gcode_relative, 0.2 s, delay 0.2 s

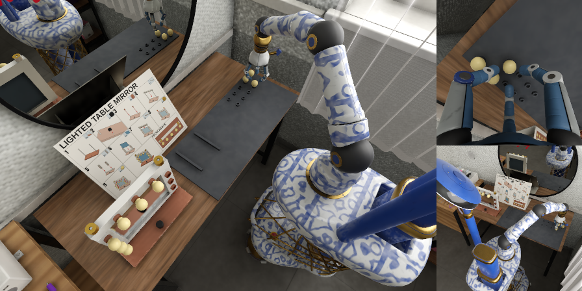R 547 -298 81, -1 0 -100, -39 92 0, 40, tips 0 -28 147, 24 14 147, -24 14 147. Base. Camera 171 507 905, 30 -41 -86, -80 -60 0

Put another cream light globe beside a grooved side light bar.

G91 G1 X-0.7 Y-0.2 Z-18.5 A0.0 B-0.2 C0.0 S40.5
